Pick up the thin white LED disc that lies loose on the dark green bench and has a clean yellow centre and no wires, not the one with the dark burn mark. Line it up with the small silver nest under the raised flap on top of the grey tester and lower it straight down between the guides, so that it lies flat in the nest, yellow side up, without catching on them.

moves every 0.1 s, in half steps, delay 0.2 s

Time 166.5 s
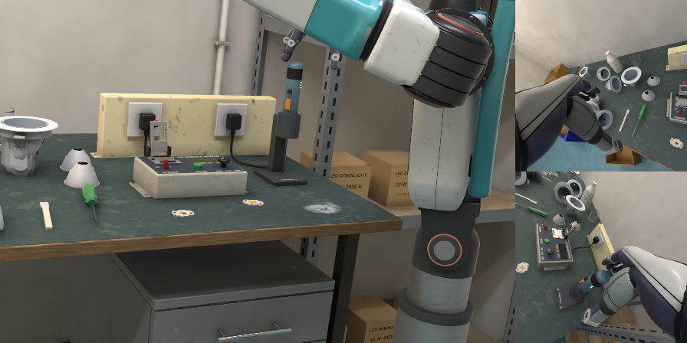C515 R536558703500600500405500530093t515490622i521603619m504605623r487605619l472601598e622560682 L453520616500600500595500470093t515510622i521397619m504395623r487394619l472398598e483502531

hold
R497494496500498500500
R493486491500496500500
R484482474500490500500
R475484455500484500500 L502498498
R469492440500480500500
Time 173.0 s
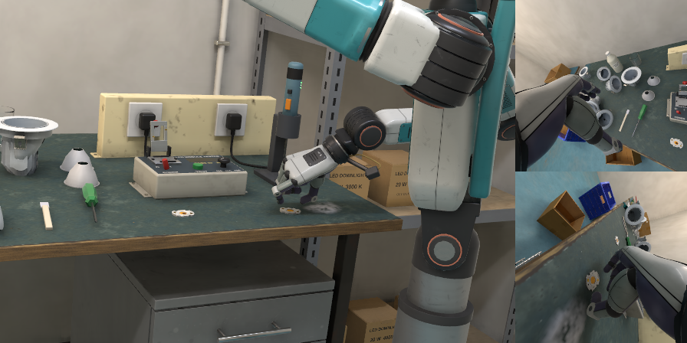C515 R531628653475590536415497448023t516519606i516577605m507536587r491531579l482532571e641569666 L453520616500600500595500470093t515510622i521397619m504395623r487394619l472398598e483503531

R502510500
hold
R500502500
hold
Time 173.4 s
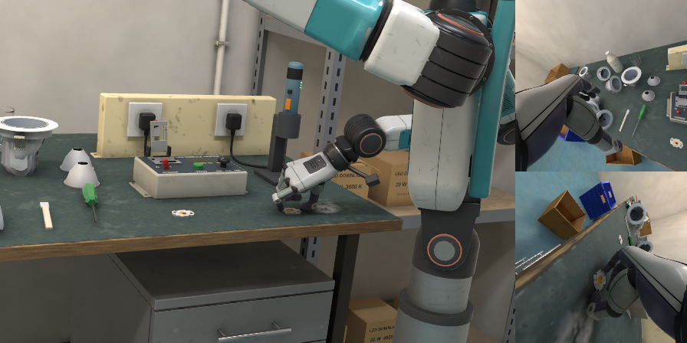C515 R532631653475590536415497448023t516519606i516577605m507536587r491531579l482532571e641571665 L453520616500600500595500470093t515510622i521397619m504395623r487394619l472398598e483503531

hold
Rt501500500
R500500500
Rt501503499i500497500
Rt501504498i500495500
Rt501504498i501495500
Rt501504499i501495500
Rt500499500i501495500
Rt500499500i500498500
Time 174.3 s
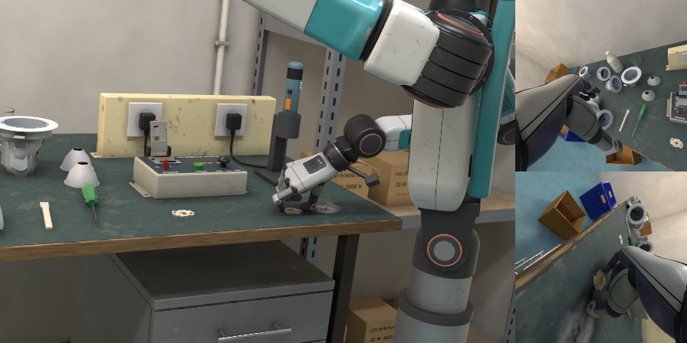C515 R532631653475590536415497448017t517522604i517574605m507536587r491531579l482532571e641571665 L453520616500600500595500470093t515510622i521397619m504395623r487394619l472398598e483503531

R500502500t500503499i500498499m500500499r500500498l501500499
Rt500505499i500498499m500498496r500499496l501500497
Rl502499496
R500502500t500504499m500498496r500499496l501499496
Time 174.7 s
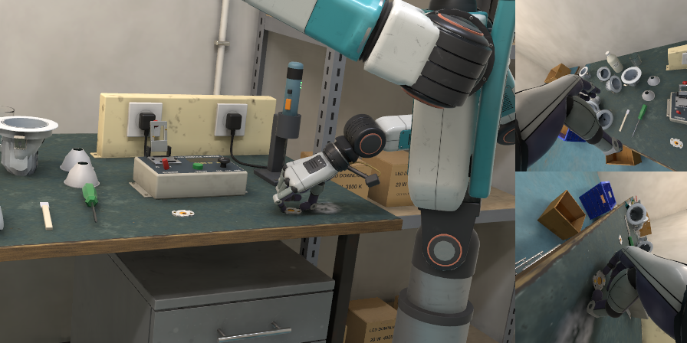C515 R531631652475590536415497448017t517522604i517572605m507536587r491531578l482532570e641571665 L453520616500600500595500470093t515510622i521397619m504395623r487394619l472398598e483503531

Rm500498496r500499496l501499496
R502504500m500499496r500499496
Rr500499496l501500498
R500502500500500498500
Rm500500497r500500497
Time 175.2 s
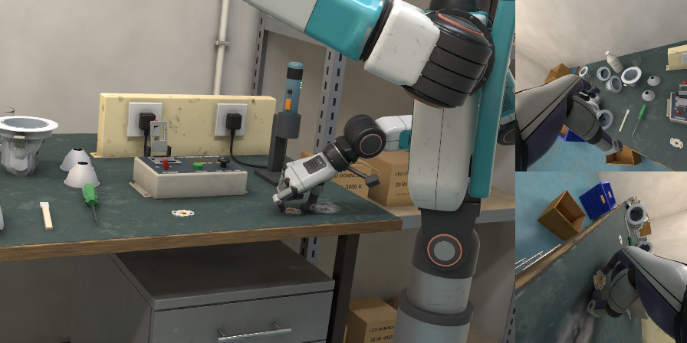C515 R531631652475590536415497448015t517523605i517572605m507533581r492530573l483531564e641571665 L453520616500600500595500470093t515510622i521397619m504395623r487394619l472398598e483503531

hold
hold
R502496500
R500486500
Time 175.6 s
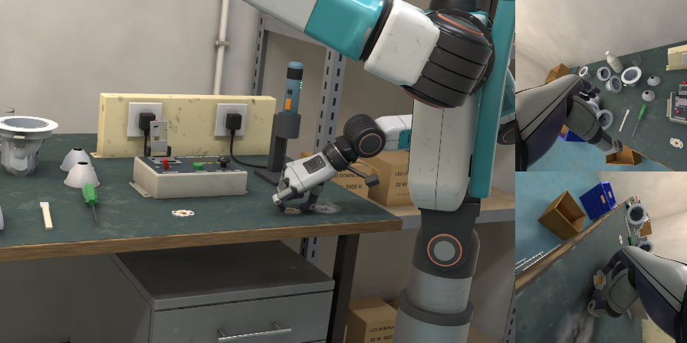C515 R531631652475590536415497448015t517523604i517572605m507533577r492530571l483531563e641571665 L453520616500600500595500470093t515510622i521397619m504395623r487394619l472398598e483503531

R494470501500498500500
R488458502500496500500t500502499
R473448508500494500500m500500501
R455442511500490500500
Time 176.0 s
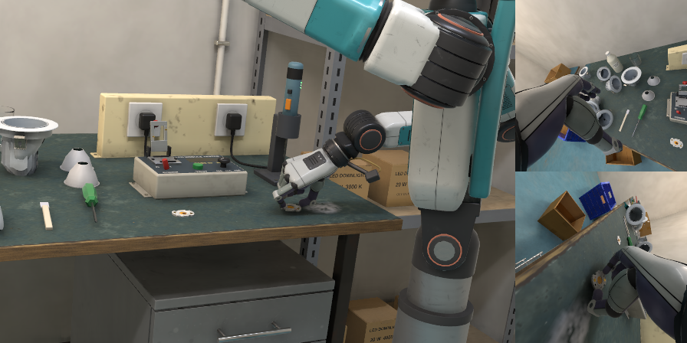C515 R531628652475590536415497447015t517523604i517573605m507533577r492530571l483531563e641569667 L453520616500600500595500470093t515510622i521397619m504395623r487394619l472398598e483503531

R433444514500488500500
R418452517500488500500
R418460521500490500500e416480543
R424468522500490500500e433526512
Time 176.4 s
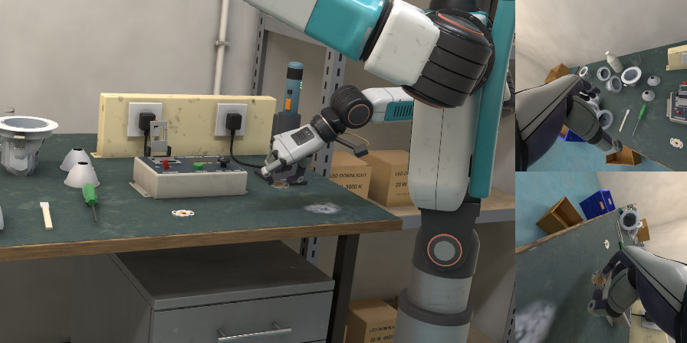C515 R524618654473590534418498442015t517523604i517573605m507533577r492530570l483531563e630561678 L453520616500600500595500470093t515510622i521397619m504395623r487394619l472398598e483503531

R420474518498490502500e433556496
R410476520498488502500e420558494
R404476523500488502500
R402478523500488502500t501503499
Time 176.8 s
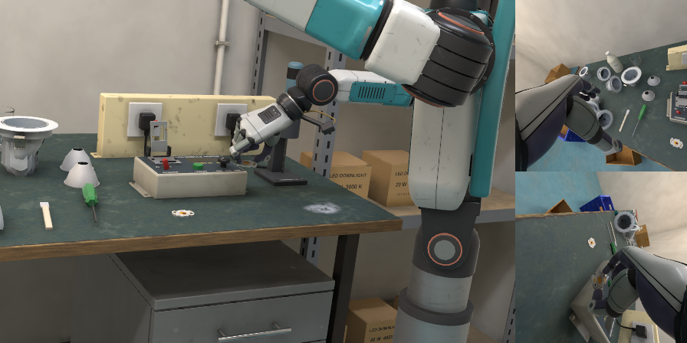C515 R503609659471590532424498435015t517523604i517573605m507533578r492530570l483531563e613564683 L453520616500600500595500470093t515510622i521397619m504395623r487394619l472398598e483502531

R403480525500488502500
R403482527500488500500t500503499
R411486528500488500500m500500499r500500498
R423492528500490502500
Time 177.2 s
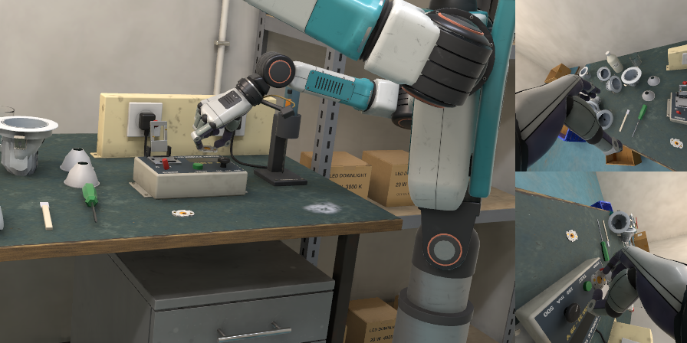C515 R482605664468590529430498428014t517523604i517573605m507533578r492530570l483531563e591574681 L453520616500600500595500470093t515510622i521397619m504395623r487394619l472398598e483502531

R443496525500494502500
R467498519500496502500 L504498499
R488498512
R495500505
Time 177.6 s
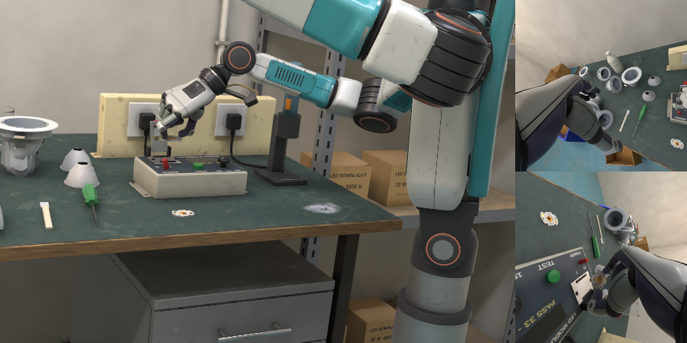C515 R464604671466590526436498423014t517523604i517573606m507533577r492530570l483531563e573575677 L453520616500600500595500470093t515510622i521397619m504395623r487394619l472398598e483502531

R494500501 L500500498
R496500499 L500500498
Rt500502500m500500501r500500499
R502498498 L502498498
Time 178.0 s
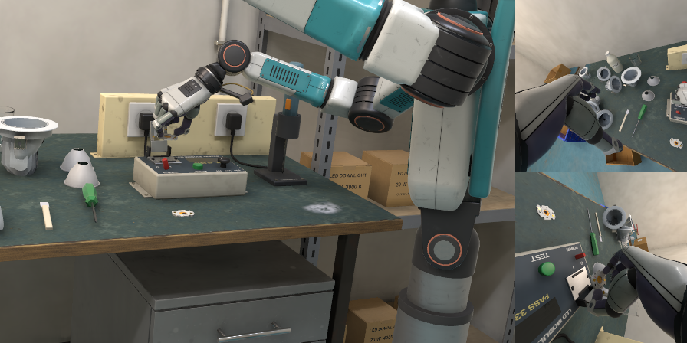C515 R462604673465590526437497423014t517523604i517573606m507533577r492530570l483531563e571575677 L453520616500600500595500470093t515510622i521397619m504395623r487394619l472398598e483502531

R500498502 L500498502
R503500504500500500500 L501500504
hold
hold
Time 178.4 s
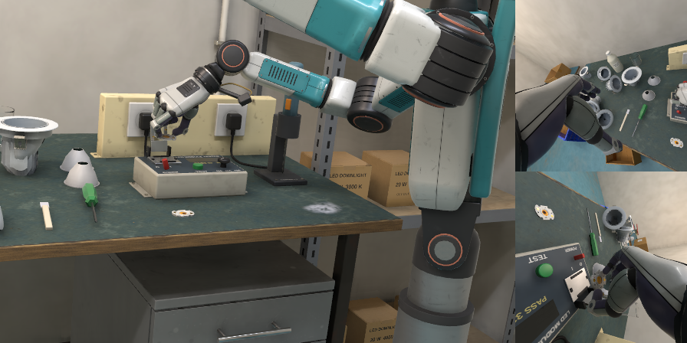C515 R462604672465590526437497423015t517523605i517572605m507533578r492530570l483531563e571575677 L453520616500600500595500470093t515510622i521397619m504395623r487394619l472398598e483502531

hold
R500512502495500493500
R500526502488500488500
R498536502488500490500
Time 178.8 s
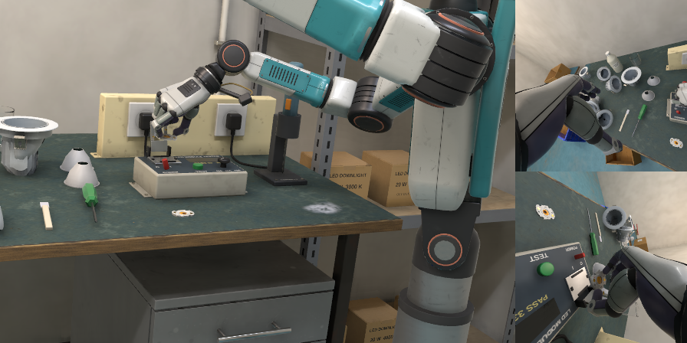C515 R462604672465590526437497423015t517523605i517572605m507533578r492530570l483531563e571575677 L453520616500600500595500470093t515510622i521397619m504395623r487394619l472398598e483502531

R498540502493500491500
R500532502495500495500
R502522500
R502512500
